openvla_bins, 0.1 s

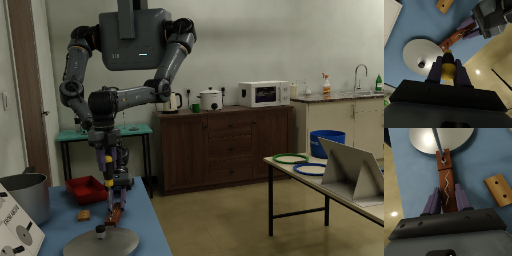R -272 283 1231, 6 82 -57, -100 5 -3, 34. L -276 124 1121, 5 98 19, 71 -16 68, 29. Base. Camera 513, -4 -98 -17

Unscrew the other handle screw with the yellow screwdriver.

128 128 128 128 128 128 0 128 128 128 126 86 121 0 128 128 128
